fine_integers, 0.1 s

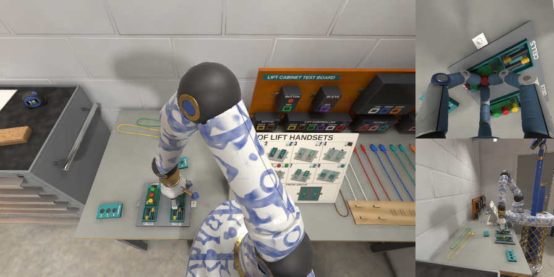R 278 268 35, 0 -2 -100, -51 86 -2, 15, tips 0 -16 133, 14 8 132, -13 8 132. Base. Camera 12 151 795, 58 0 -82, 0 -100 0
27771,26815,3527,8266,-30196,360,1541,0,-1625,13256,1363,753,13224,-1299,808,13224,0,0,0

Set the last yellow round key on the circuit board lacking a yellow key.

27772,26813,3527,8265,-30196,360,1982,0,-1800,13248,1527,822,13218,-1550,919,13223,-10,-16,0
